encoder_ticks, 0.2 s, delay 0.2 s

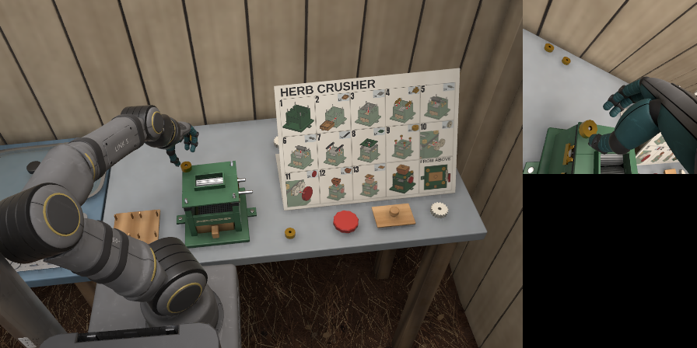R joints 57 -33 55 137 17 30 18, 399 1 176, 0 0 -100, 87 -48 0, 38, tips 12 14 104, 18 64 105, 4 64 106. Torso joints 531. Base. Camera -371 -164 956, 66 0 -75, -6 -100 -5
2691,1677,2675,3608,2245,2388,2258,38,12,14,104,18,64,105,4,64,106,531,0,0,2048

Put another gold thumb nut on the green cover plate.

2241,2026,2157,3492,2511,2372,1336,38,12,14,104,18,65,105,4,64,106,531,0,0,2048
